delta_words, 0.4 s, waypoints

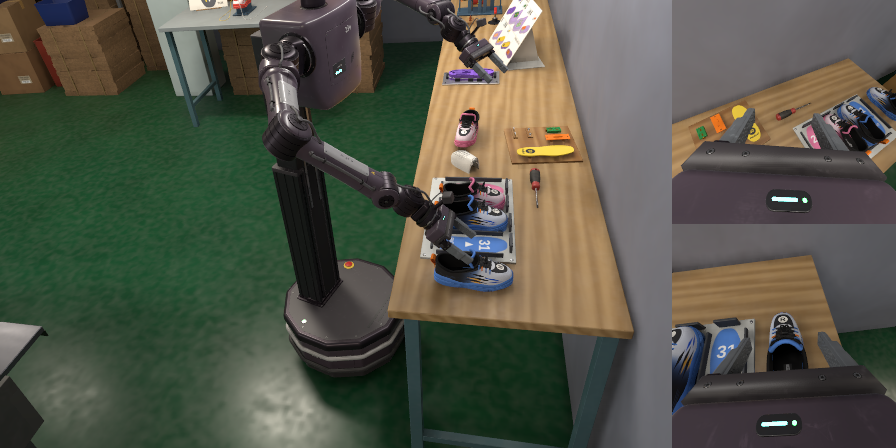R 243 937 1089, 74 64 -21, -27 0 -96, 96. L 439 720 1680, 57 57 -59, -72 0 -70, 82. Base. Camera 1061, -7 60 80, 99 12 0

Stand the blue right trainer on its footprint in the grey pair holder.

R right 34 down 78 near 11 tipaway 0 L right 0 B500500500
